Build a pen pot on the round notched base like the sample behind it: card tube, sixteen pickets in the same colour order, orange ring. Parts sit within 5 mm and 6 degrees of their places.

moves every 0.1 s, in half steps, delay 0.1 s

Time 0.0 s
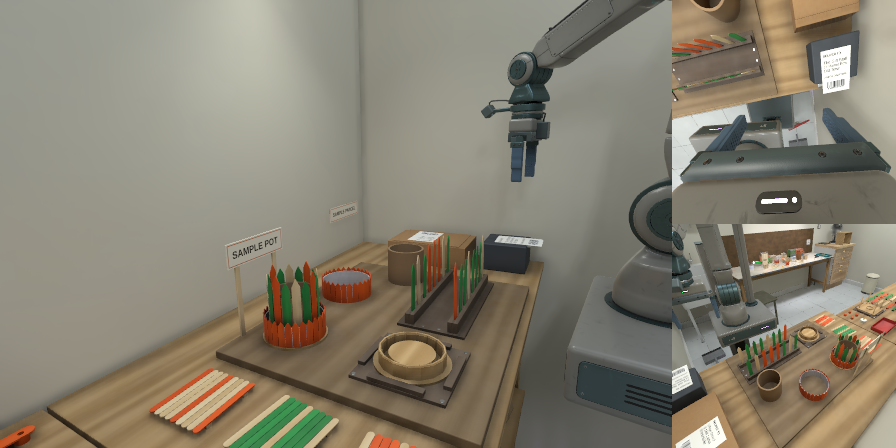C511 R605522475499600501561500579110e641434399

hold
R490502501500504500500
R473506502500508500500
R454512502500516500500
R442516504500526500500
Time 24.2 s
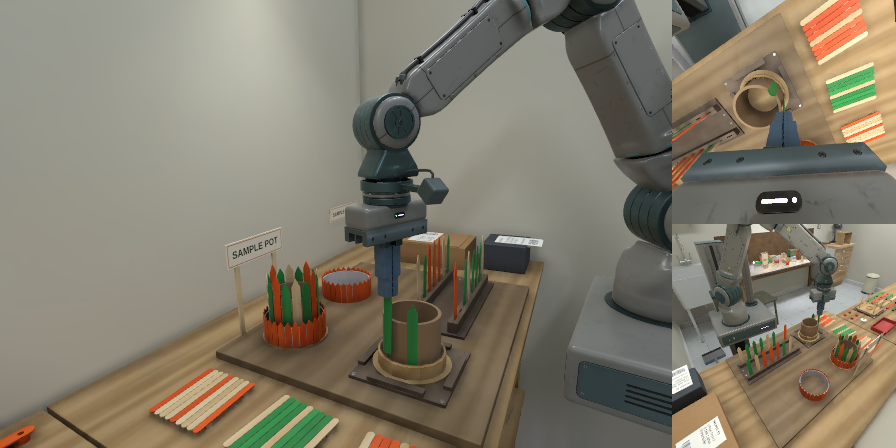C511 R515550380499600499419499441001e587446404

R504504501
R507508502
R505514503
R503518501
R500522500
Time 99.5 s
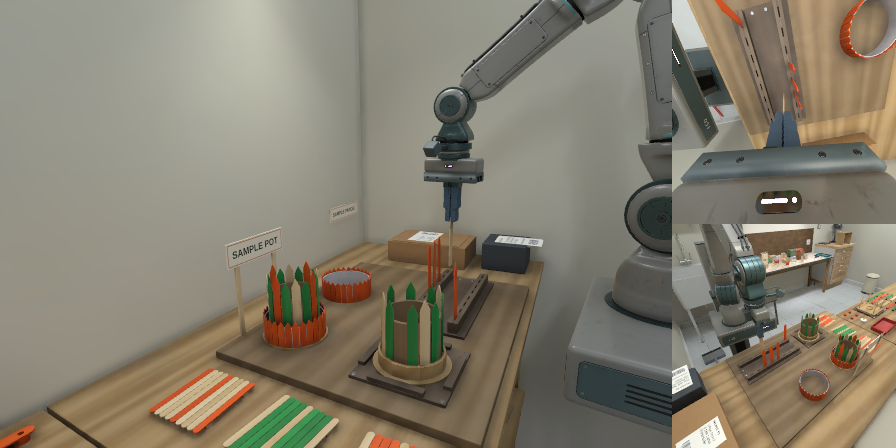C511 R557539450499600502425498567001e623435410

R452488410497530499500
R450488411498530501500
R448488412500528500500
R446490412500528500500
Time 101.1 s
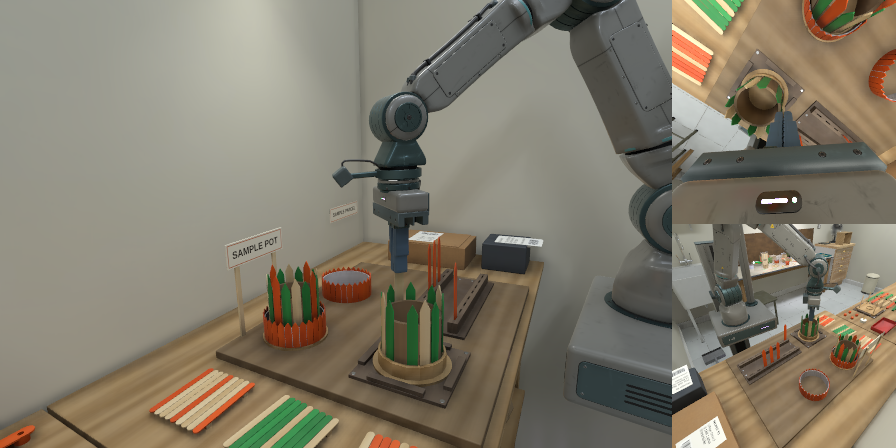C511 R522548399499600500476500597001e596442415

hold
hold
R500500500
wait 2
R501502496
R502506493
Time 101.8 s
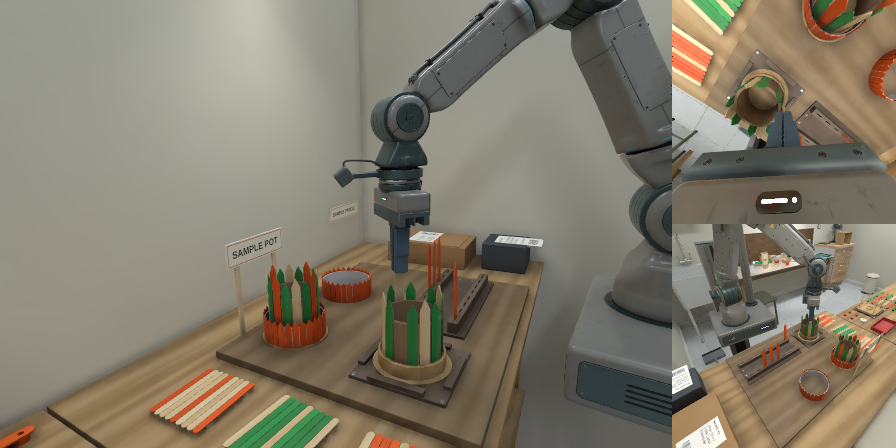C511 R522548399499600500476500597001e596442415

R501514496
R499518498e489508510
R500524500
R500526500
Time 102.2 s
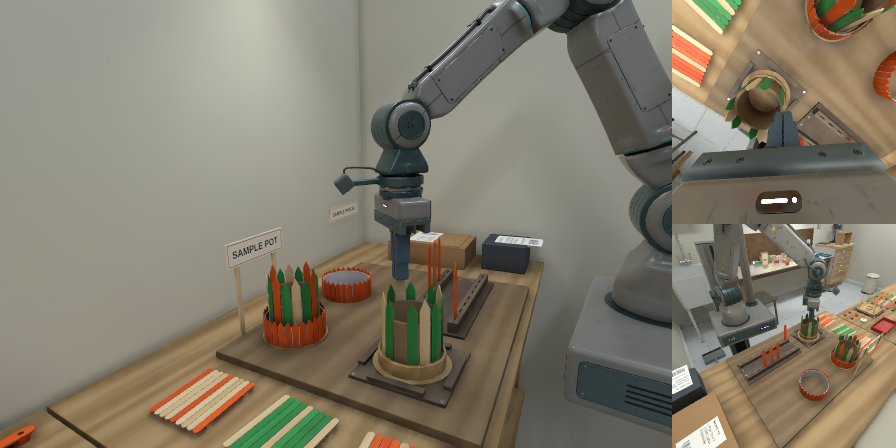C511 R522552398499600500476500597001e593444416

R500520500
R500514500
hold
hold
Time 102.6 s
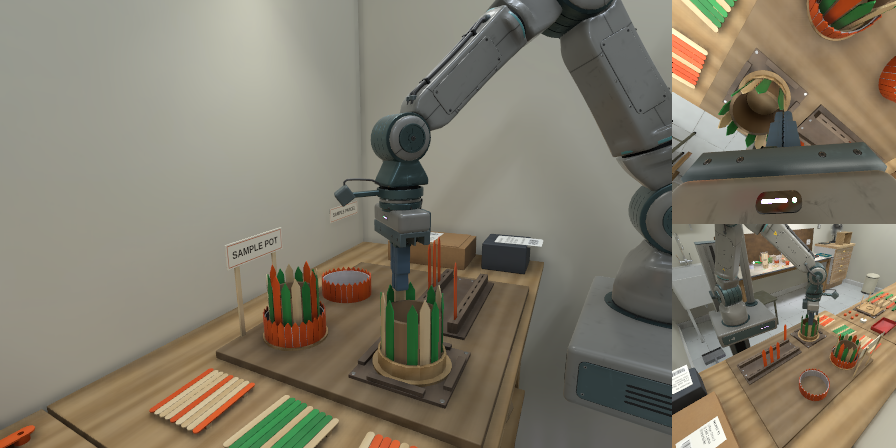C511 R522555398499600500476500597001e592445417

R500500500
hold
R500500500500500500517
hold
hold
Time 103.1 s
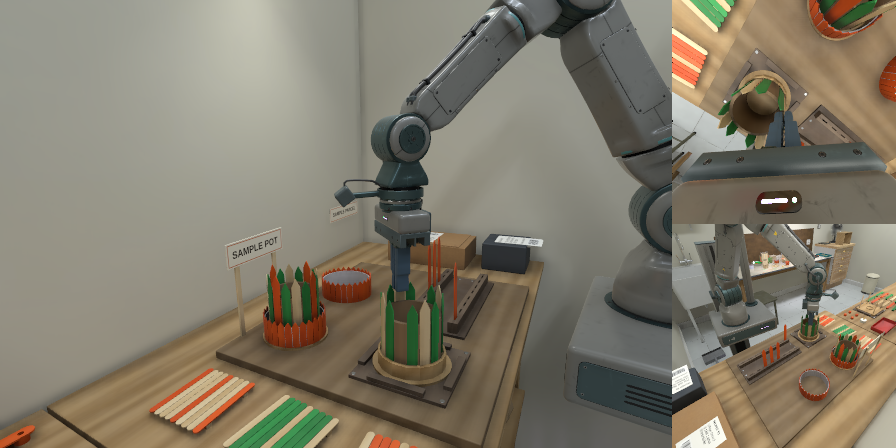C511 R522555398499600500476500597018e592445417

hold
hold
hold
R503482501
R508464504500498500500
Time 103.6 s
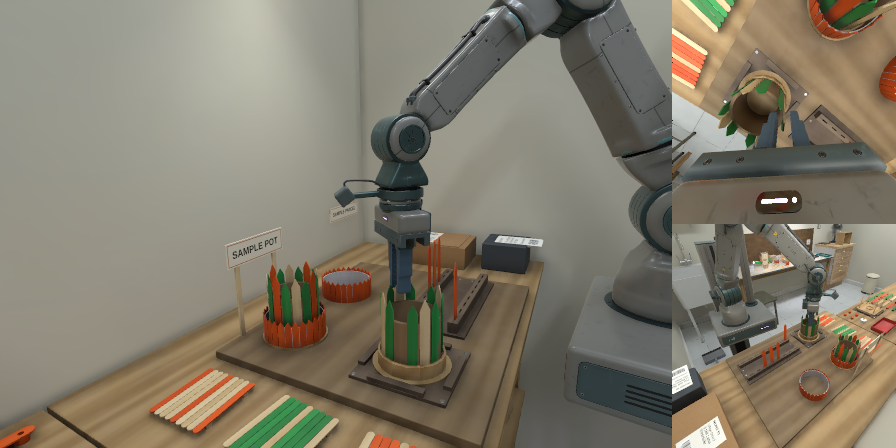C511 R522554398499600500476500597018e592444417

R521466512500488500500
R534480521500476500500
R540488525500468500500
R541488524500466500500
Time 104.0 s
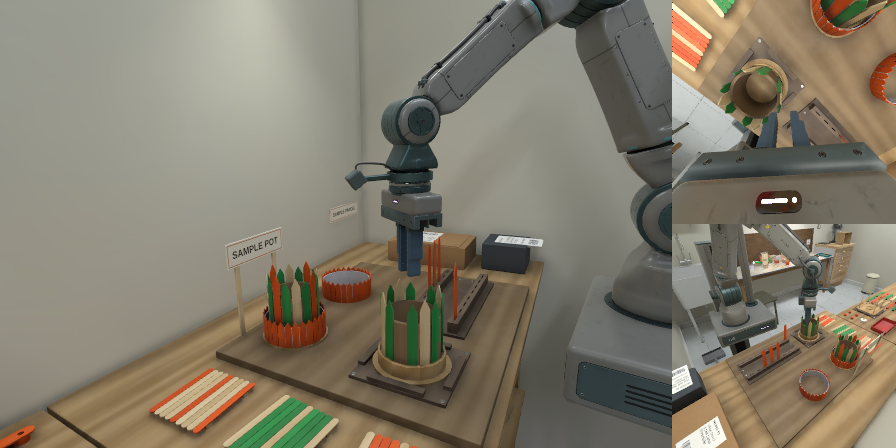C511 R529549402499600500462500592018e601441416

R540490521500464500500
R538492521500464500500
R539494523500464500500
R539496523502466499500
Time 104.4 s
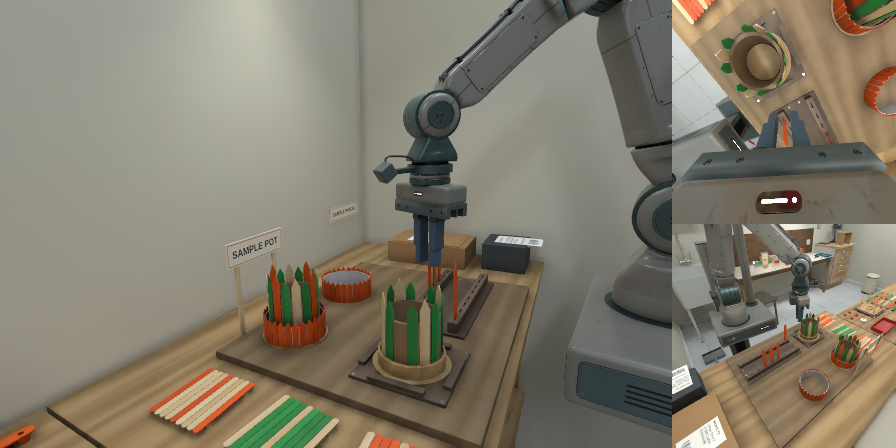C511 R537547406498600500439499579018e610437414

R541500523502466499500
R539502523499464498500
R536506522499464498500
R534514521500468500500
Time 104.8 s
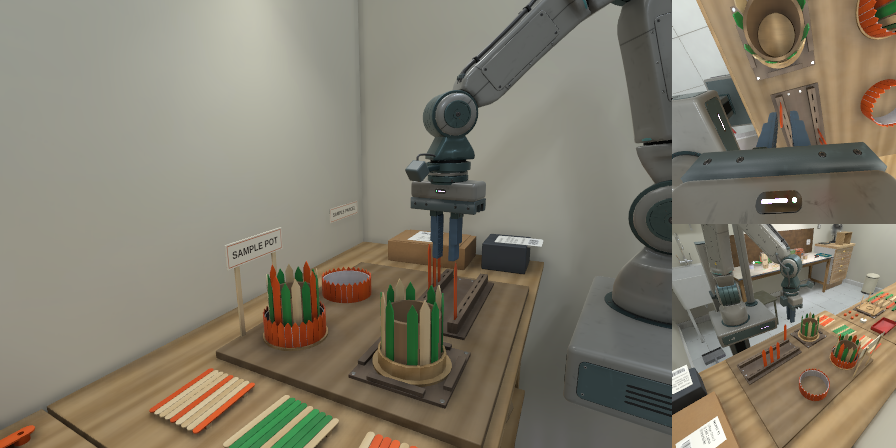C511 R545547411499600500420499560018e616436411

R528526514500478500500
R518536509500488500500
R508534506
R503524501
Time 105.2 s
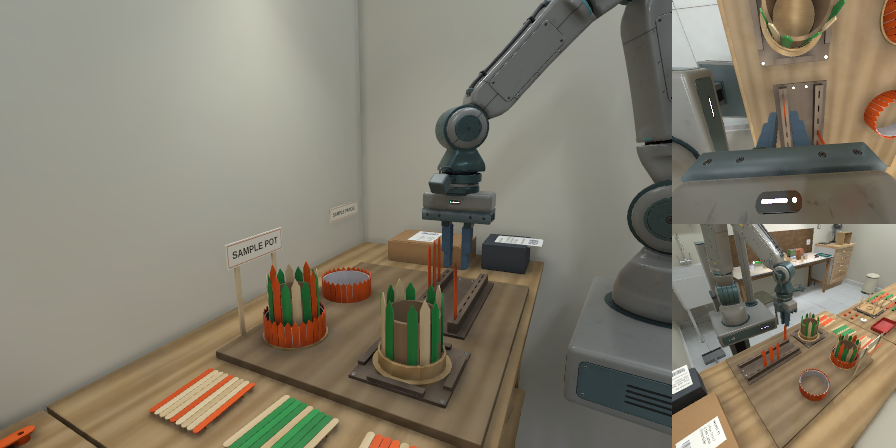C511 R549554414499600500414499551018e616436412

R500512500
R500504500
hold
hold
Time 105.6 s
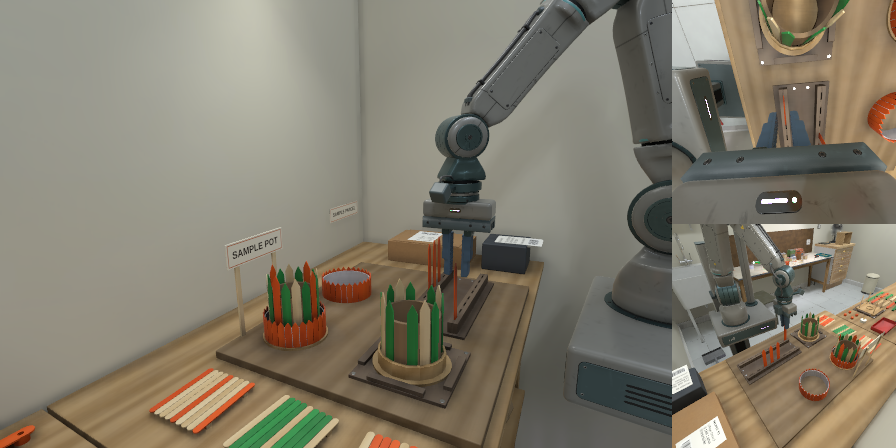C511 R550555414499600500414499551018e614436413

hold
R500500500500500500482
hold
hold
hold
